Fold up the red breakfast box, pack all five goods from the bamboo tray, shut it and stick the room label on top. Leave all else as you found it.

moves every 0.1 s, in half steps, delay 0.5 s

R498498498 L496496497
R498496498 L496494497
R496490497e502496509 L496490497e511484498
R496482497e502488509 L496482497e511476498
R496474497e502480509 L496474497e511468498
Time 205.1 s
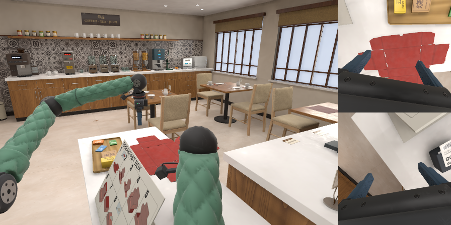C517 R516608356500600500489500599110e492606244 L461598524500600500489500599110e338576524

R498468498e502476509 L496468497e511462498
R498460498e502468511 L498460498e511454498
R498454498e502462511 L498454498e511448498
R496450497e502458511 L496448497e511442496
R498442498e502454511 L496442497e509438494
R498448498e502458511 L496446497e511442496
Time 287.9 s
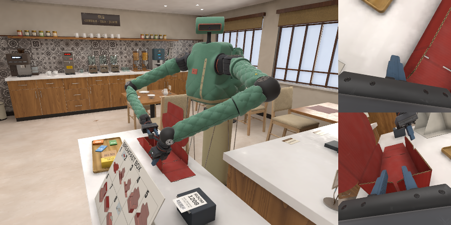C517 R478642571540524412409500458035e416586731 L480652498463588529573508568000e613544485

L529498549514474481500
L518498551514472481500
L505498554514472481500
L495500554512472480500
L482498556512472480500
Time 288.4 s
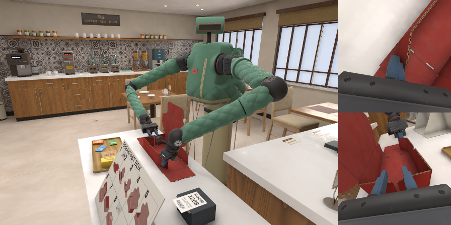C517 R478642571540524412409500458036e415586731 L493655506468589531560494580000e621544485

L471500559515472479500e431502500
L461502551513474478500e426504501
L451496537510472480500e426502503
L450496526510476484500e427506505
L460496514507482487500
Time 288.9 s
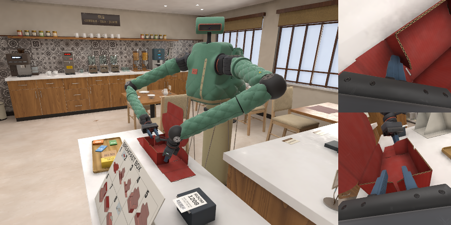C517 R479642570541524412409500458036e415586731 L496655517475591534535476591000e619541485

L500498498504490493500
L546498483
L575496465
L581494456502500500500
L586490449508496500500e580502500
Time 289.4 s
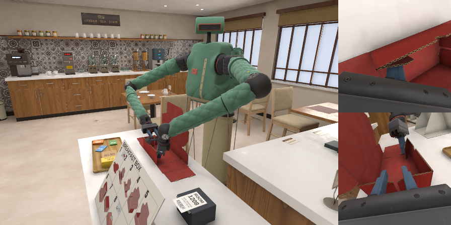C517 R479642570541524412409500458035e415586730 L485655527482591538508462592000e603540485

L586488453515490497500
L573486464524484495500
L557486479530482492500
L548486488534482493500
L541486490534480493500
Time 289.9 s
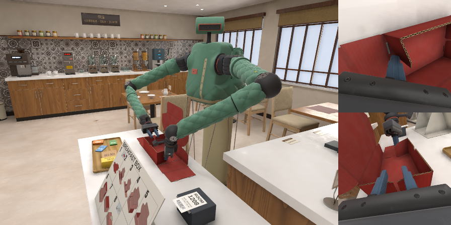C517 R479642570541524412409500458036e415586730 L499655520483590540504461592000e613539485

L540486492534480493500
L540486492534480493500
L546486495534480495500
L555488499534480495500
L571492521526486495500e550504513
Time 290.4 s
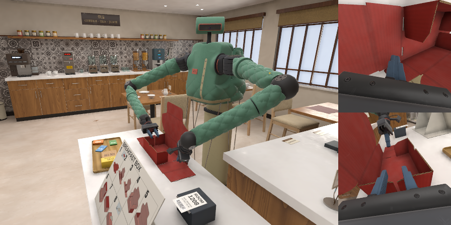C517 R479642570541524412409500458036e415586730 L515652512480579558489439579000e633542486

L576496545517490495500e558498516
L546498565e533498509
L502498566
L461498539497502495500
L444496503492502488500
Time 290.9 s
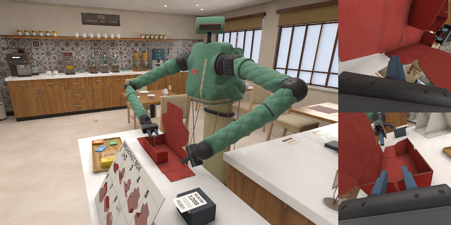C517 R479642570541524412409500458036e415586730 L528649510472561574472421554000e646546489

L435496480489502483500
L434494474486504479500
L437496487483506474500
L434494502480506471500
L438494524478506471500e385466484
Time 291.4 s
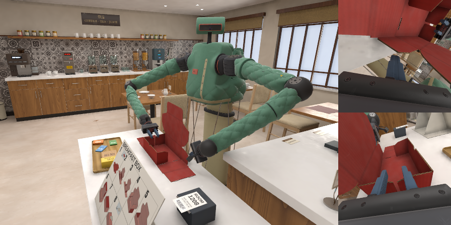C517 R479642570541524412409500458036e415586730 L531649522472559576468420550000e652545491

L445494539478508469500
L458494553478510469500
L473496562478512467500
L492498566480512467500
L506498567482514470500
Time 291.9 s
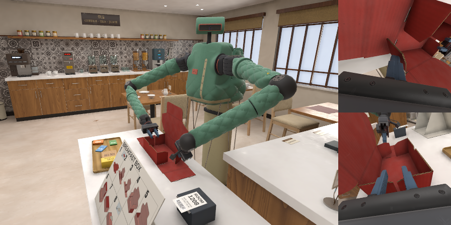C517 R479642570541524412409500458035e415586730 L515649519489573568454436562000e631542486

L522498560485512476500e441494506
L525498546489508483500e471514504
L507500506
L483496466
L473484443
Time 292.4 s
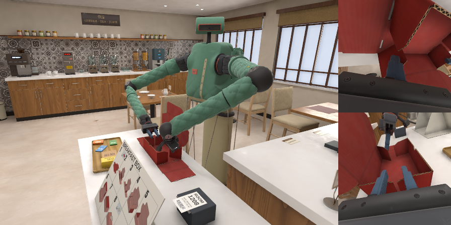C517 R479642570541524412409500458035e415586730 L507648533518583552447463576000e603532485

L479470443
L480438459
L480418479
L485436493
hold
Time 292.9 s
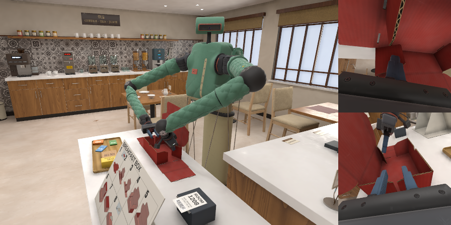C517 R479642570541524412409500458036e415586730 L508648535528584546447474581000e596532486

L500496502
hold
hold
hold
R505524507
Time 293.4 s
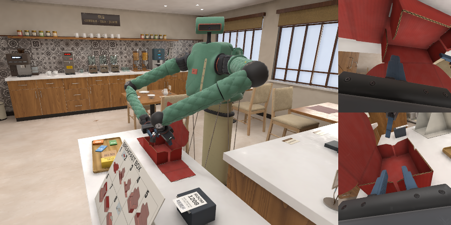C517 R479642570541524412409500458036e415586730 L503634527528584546447473581000e598527485

L500500502
hold
hold
hold
L519494459490502508514e521484498
L538496416480504516524
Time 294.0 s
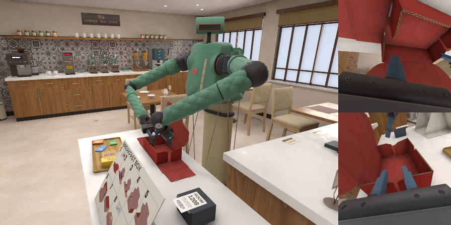C517 R479642570541524412409500458035e415586730 L503634527528584546447473581000e598527485

L548512398473504523500
L546536408470504524537
L541558413468504524500
Re497496485 L535570420470504524522e559542500
Re497492483 L533568419470504526500e561546503
L535558422470502524500
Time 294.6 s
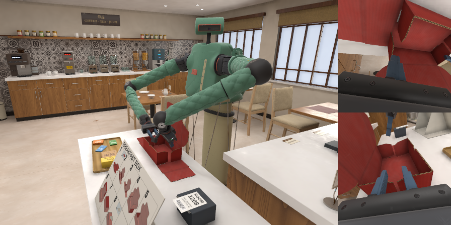C517 R479642570541524412409500458035e415587730 L507634518524588540450476583001e604524485

L521530449481502514500
L507510485
hold
hold
L500498502500500502500
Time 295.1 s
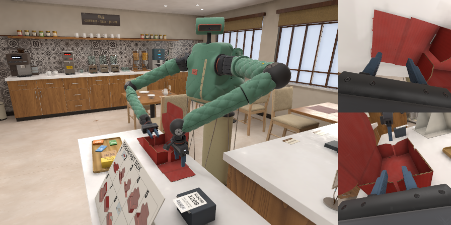C517 R479642570541524412409500458035e415586730 L517649495504599515457488589060e623529485

L500502502
L499520504
L499536506
L499542506
L499534506
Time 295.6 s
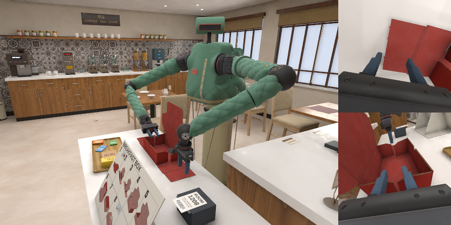C517 R479642570541524412409500458035e415586730 L519653489498600507458493591060e628531485

L496518511
L494506519
L494506519
L497502516
L497488514e486498499
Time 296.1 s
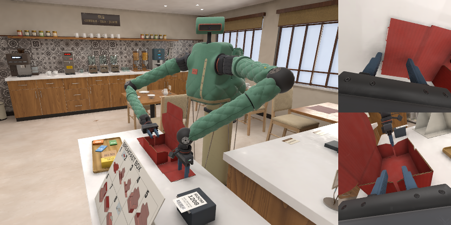C517 R479642570541524412409500458035e415586730 L519660489497600507458492591060e626534485

L495470515
L492450521
L488440528
L483444539
L481454541
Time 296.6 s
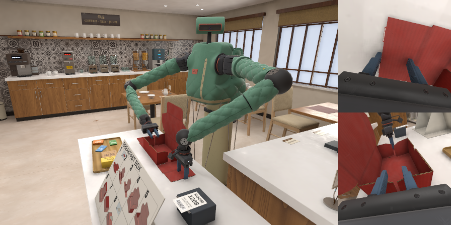C517 R479642570541524412409500458035e415586730 L519662490498600505458494591062e624535485

L495482515
L510512484e500508500
L517536469
L514546472
L509552486
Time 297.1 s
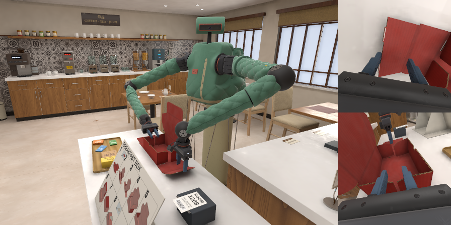C517 R479642570541524412409500458035e415586730 L517650493498600505458495590063e626530485

L503546496
L498526508
L493504515
L492482517
L495466515e492484498
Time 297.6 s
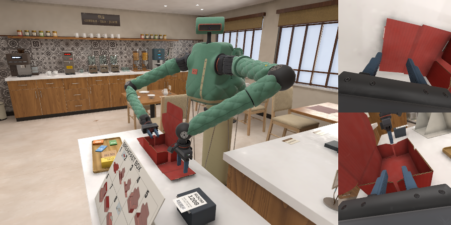C517 R479642570541524412409500458035e415586730 L518654490498600507458493591060e627532485

L492456521
L488450528
L484448537
L480452545
L477458550
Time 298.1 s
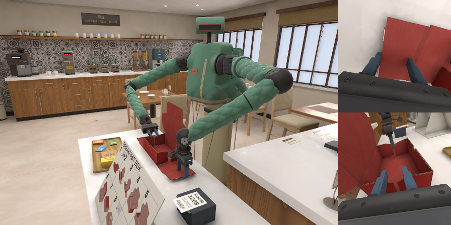C517 R479642570541524412409500458035e415586730 L518660491497600507458493590062e625534485

L476466554
L476478554e466494497
L479490551e462496498
L488514530
L498534508
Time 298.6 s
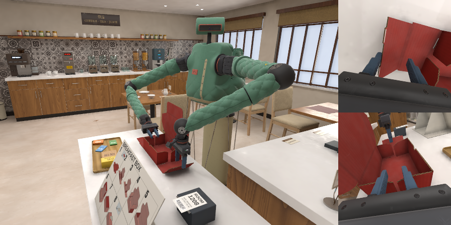C517 R479642570541524412409500458035e415586730 L516648497497600506458493591061e626529485

L502526498
hold
hold
hold
L503500495498500500479
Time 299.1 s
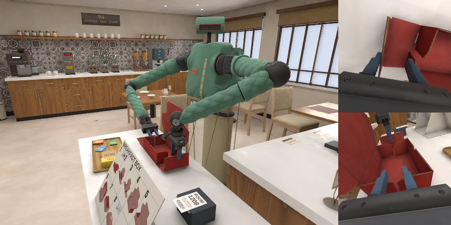C517 R479642570541524412409500458035e415586730 L510644508497600507458493591061e620528484

L507500487498500500460
L508500481498500498500
L508500481496500497460
L508500483496500499463
L507496487496500499500
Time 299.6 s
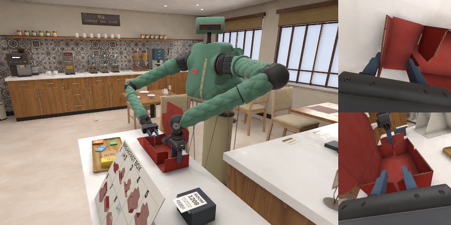C517 R479642570541524412409500458035e415586730 L511648508497600507458493591061e620529484

L502478502493500496500
L495460515487500493500e474474499
L492448521489500496500
L489448522495500497500
L488450526
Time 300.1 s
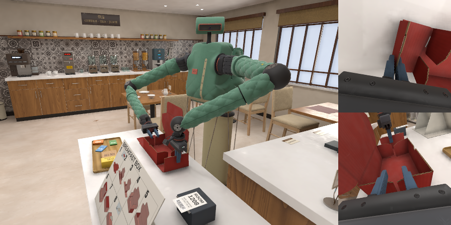C517 R479642570541524412409500458035e415586730 L513649502499600504458496591003e621529485

L488454530
L485456534
L487462532502500500500
L496484509513500507500e510498500
L510506484526500512500
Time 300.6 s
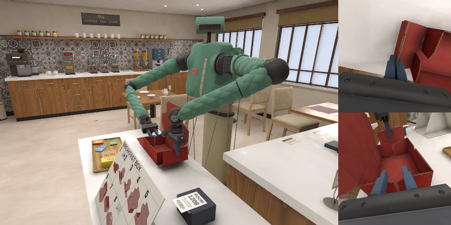C517 R479642570541524412409500458035e415586730 L512639505503600496458505591002e619524484

L517516469534500515500
L519518467534500515500
L517522469534500515500
L516522471532500515515
L514522474532500515507
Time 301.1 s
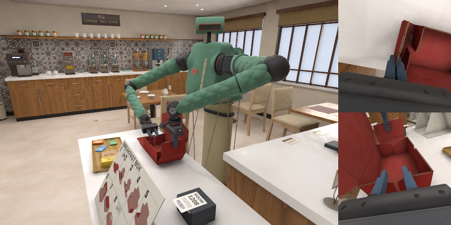C517 R479642571541524412409500458035e415586730 L509632510500600502458498591002e619521485

L512518480532500515530
L510516484534500515500
L506512491532500515540
L503510495534500515532
L502508498533500517531
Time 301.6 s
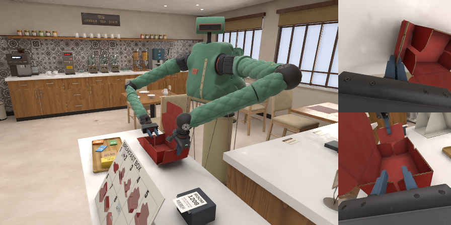C517 R479642571541524412409500458035e415586730 L513637502486594532461465585004e634530486

L500508502531498517500e489538502
L499506504533498517518
L496504507534500515500
L496506511534500515517
L495506515534500515500
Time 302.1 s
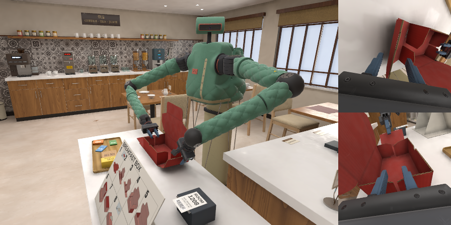C517 R479642570541524412409500458035e415586730 L515642498474577558468436570065e639540487

L495506513532500515500
L496502509520500510500
hold
hold
hold
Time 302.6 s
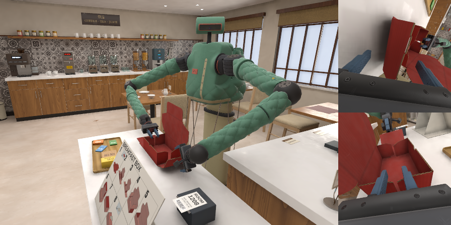C517 R479642570541524412409500458035e415586730 L514644500465552578478415547110e639549488

hold
L492496521509500504500
L483494539519500508500
L479492551517500508500
L477484550e480508498
L478468544
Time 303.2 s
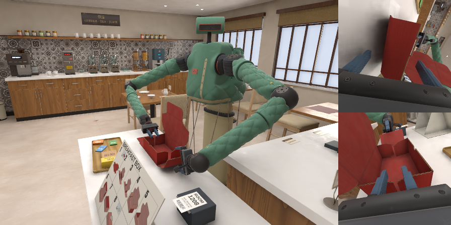C517 R479642570541524412409500458035e415586730 L513644501462540583484408536110e637556489

L482454539
L483454541
L480458547502500500500
L476470554504500503500
L476482554504500501476
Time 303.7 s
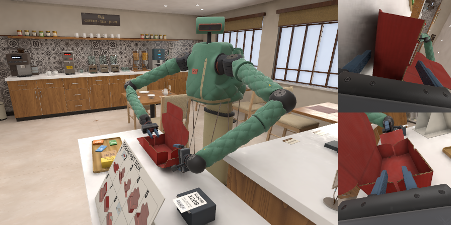C517 R479642570541524412409500458035e415586730 L510643510460530587488405527110e635559490

L484502537493500496500
L492516519482500490471e477482493
L498518512473502482500
L498512510470502477496
L498508512468502477500
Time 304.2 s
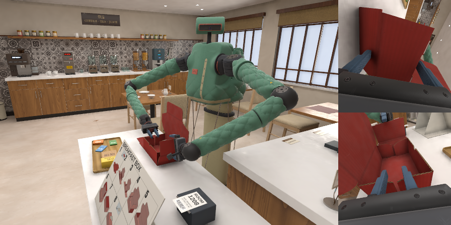C517 R479642570541524412409500458035e415586730 L505633521460529587488404527110e636556489

L498506510468502477494
L500508510468502475500
L504508509469504473493
L507508508469506471500
L511510508474506470492e434454492
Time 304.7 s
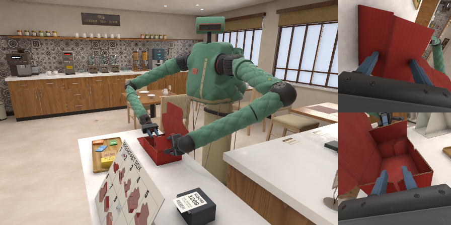C517 R479642570541524412409500458035e415586730 L502636526465548581478412542077e633550487

L517512508474506468500
L520510510474506468493
L525510509474508470500
L524512511474510470495e434478500
L522516511474512470500e432494502
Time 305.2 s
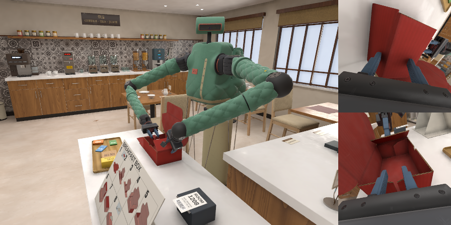C517 R479642570541524412409500458035e415586730 L503639528481574564462434565064e624538485

L518520510474512470494e428512503
L517528508471512473500e423510506
L513536505470514477490e427516505
R505518507 L511540496473512484487e439520508
R505510507 L507546497482508490490e460540506
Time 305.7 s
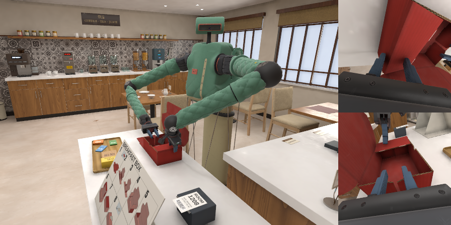C517 R479642570541524412409500458035e415586730 L508642529506589545452463579045e611527484

R505504505 L508546493491504496490
R507498506 L510550492
R505498503 L509538496
L507514497
L504504501500500500500
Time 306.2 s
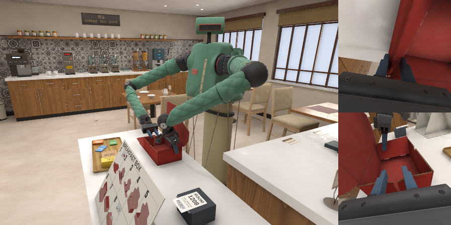C517 R479642570541524412409500458036e415586730 L511648529529594519456495590027e596528486

R504496503500500500500 L504496503
hold
L502494502500500500503
L500496502
hold
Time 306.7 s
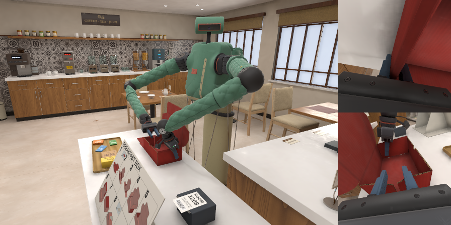C517 R479642571541525412409502458037e415585730 L512656527531594515458499591018e594533486

L502498502500500500497
L502498502500500500495
hold
L500498502500500502495
hold
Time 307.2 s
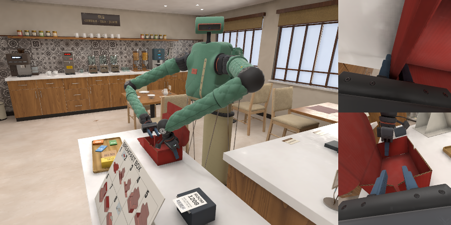C517 R479641571541525412409502458037e415585731 L512656527531594515458500591021e594533486

L502498502500500500495
hold
L502500502500500500496
L502510500
L504520501498500500496
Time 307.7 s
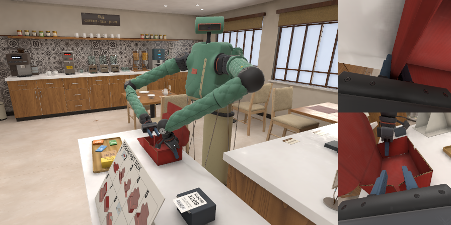C517 R479641571541525412409502458037e415585731 L512656527531594515458499591016e595533486

L506528499
L506534501500500502497
L506532501
L506538501
L507544504
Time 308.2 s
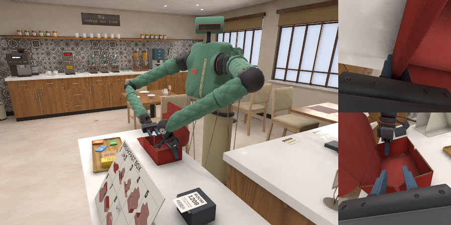C517 R479641571541525412409502458037e415585731 L512656527531594515458499591012e595533486

L507548504
L509544504
L511538504
L513522505
L513506505
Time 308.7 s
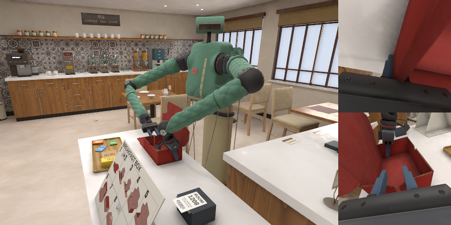C517 R479641571541525412409501458037e415585730 L512659527529595513458500591009e594535486

L513504505
hold
hold
R503466507
R500440510502502500500 L511506504
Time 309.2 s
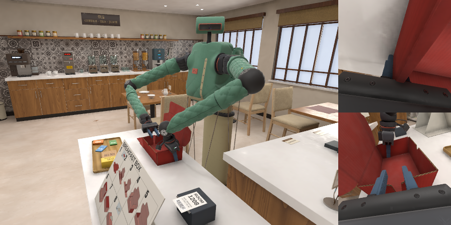C517 R479642571541525412409502458036e414584729 L511660527526596512458500591009e595535486

R491452525511510496500
R482484537520518492500e530540562
R476506546524524491500e541552566 Le472508504
R477512542524526491505e545554559
R477516542525526489500e546552553
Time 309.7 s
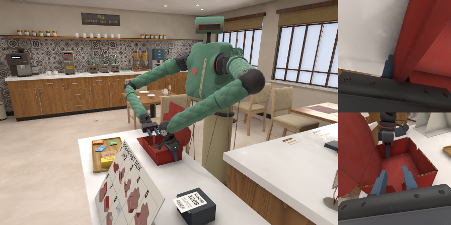C517 R479639571541525412409502458037e415584731 L512660527527595513458500591009e596535486

R477518540527526489500e540542541
R480518539527526489500e531532529
R480518537527528489500e523522519
R483518533529528490500
R485516532529528490504
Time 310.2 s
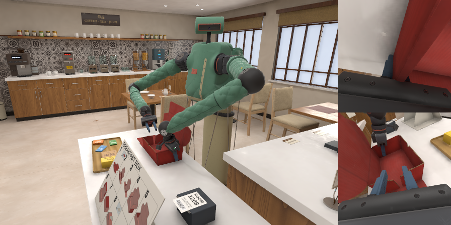C517 R474635580529538412404513474037e423594748 L512660527527595513458500591009e595534486

R490516529527526489500
R490516529529526490500
R488514526529526490500
R492514527529526490504
R495514523529526490500
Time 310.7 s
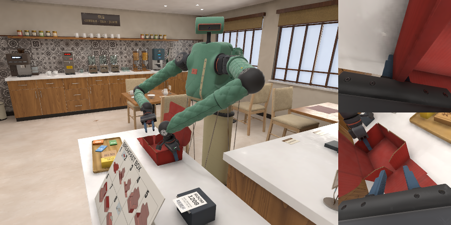C517 R468640590514557419404526502042e432602757 L512660527527595513458500591009e595534486

R495512522529528490500
R495512522529526490500e493508466
R497512522529526490503e491506463
R498512520529526490500
R498510520529526490500
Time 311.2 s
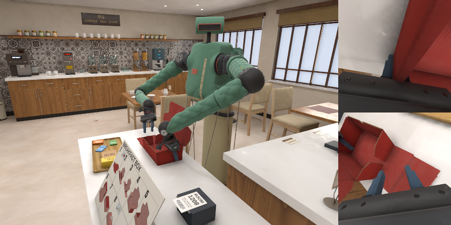C517 R465645597503575434411531532050e434605756 L512660527527595513458500591009e595534486

R498510520529526490500
R500510520529528490507
R499510522529528490500
R499510522529526488500
R499510524527526489500
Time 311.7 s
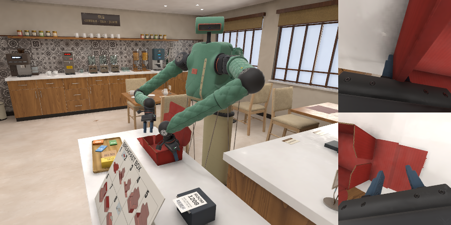C517 R463648603497589455425528560053e433608749 L512660527527595513458500591009e595534486

R496510528529526490500
R497506522522520492500
R500500510
hold
hold
